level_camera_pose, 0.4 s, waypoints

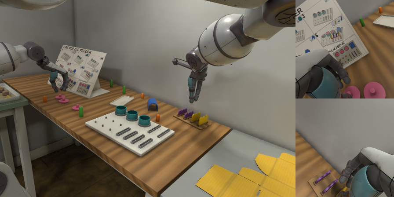R 249 336 943, 0 100 1, 44 -1 90, 18, tips 21 39 153, 34 77 155, 9 78 154. L -484 409 1143, 0 100 0, -53 0 -85, 22, tips 22 -37 153, 34 -79 155, 9 -79 155. Base. Camera 473, 3 35 94, 100 -8 0
R562584486500600501544499590018t500500500i500500500m500500500 L379602536500600500447500415022t500500500i500500500m500500500 B500500500

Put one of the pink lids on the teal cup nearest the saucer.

L378606536500600501448501415022t500500499
